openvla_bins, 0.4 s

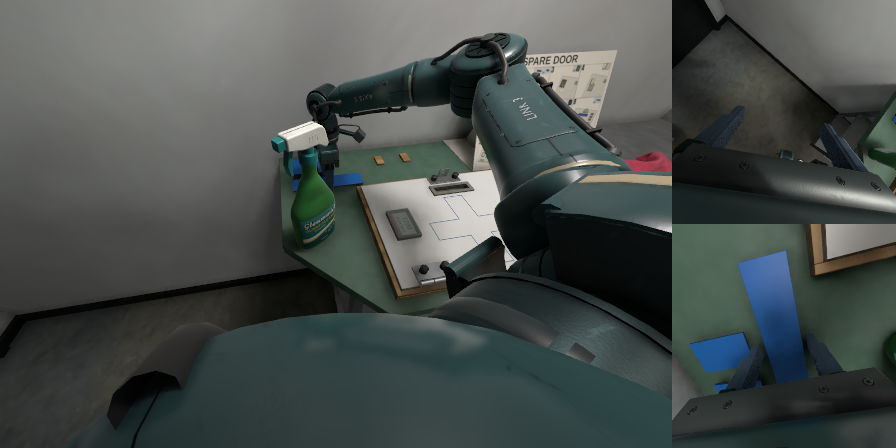R -24 -132 651, 1 65 76, 19 74 -64, 61. L -448 10 136, -30 30 91, 78 -47 41, 105. Base. Head -31 49. Camera 419, 0 -65 -76

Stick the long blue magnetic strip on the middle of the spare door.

128 129 129 128 129 129 83 128 128 128 128 128 128 243 128 128 128 128 128
